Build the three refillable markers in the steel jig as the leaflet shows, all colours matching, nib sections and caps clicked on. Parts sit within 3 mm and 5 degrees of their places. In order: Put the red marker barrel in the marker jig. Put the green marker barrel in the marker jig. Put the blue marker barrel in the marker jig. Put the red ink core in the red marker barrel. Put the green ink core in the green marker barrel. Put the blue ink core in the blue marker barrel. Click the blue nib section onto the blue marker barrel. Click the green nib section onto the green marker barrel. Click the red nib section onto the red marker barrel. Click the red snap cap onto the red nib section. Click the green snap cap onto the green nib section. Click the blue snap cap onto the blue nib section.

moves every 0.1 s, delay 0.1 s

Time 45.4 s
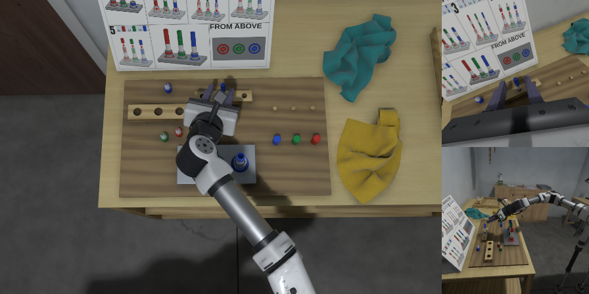C578 R498714333519556580597500477038e536678209

hold
hold
R500501500
hold
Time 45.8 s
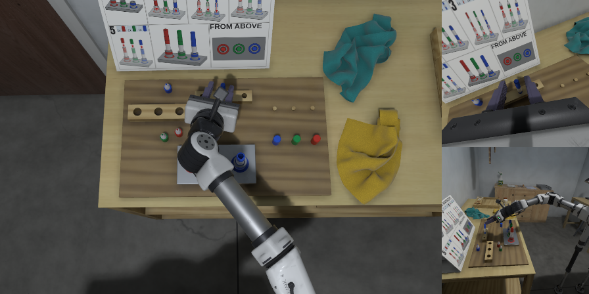C578 R498715335518556581598500478038e535680211

hold
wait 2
R500503502
R501506505
R502509508
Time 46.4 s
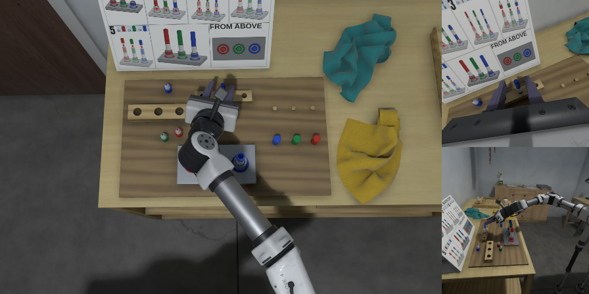C578 R498716336518556581598500478038e535680211

R502509509
R502507508
R502505506
R501503503
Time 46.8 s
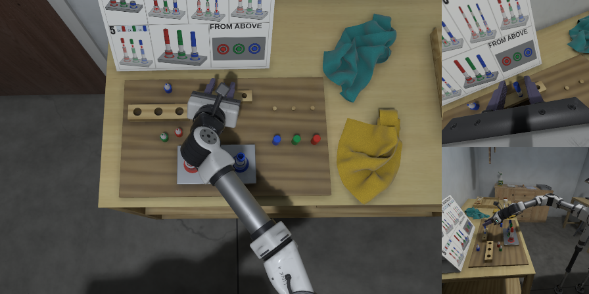C578 R499720339518556581598500478038e533683213

hold
hold
R500500500500500500462
hold
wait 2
